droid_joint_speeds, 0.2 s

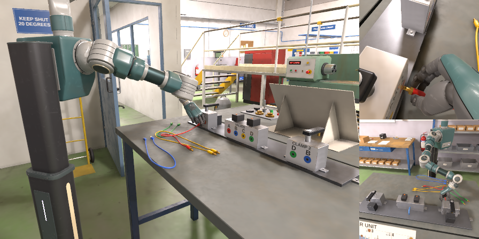R joints 56 46 -67 75 -139 99 -11, 590 -393 47, 43 -14 -89, -67 -71 -21, 8, tips 13 34 124, 24 56 125, 6 57 125, -10 43 56, -22 42 51. Torso joints 805. Base. Camera -663 -704 415, 91 32 -26, 33 -95 -2

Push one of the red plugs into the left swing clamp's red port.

[0.02, -0.03, 0.00, -0.10, -0.01, -0.04, -0.05, 1.00, 0.000, 0.000, 0.000, 0.000, 0.000, 0.000, 0.000, 0.000, 0.000, 0.000, 0.000, 0.000, 0.000, 0.000, 0.000, 0.000, 0.000, 0.000, 0.00]
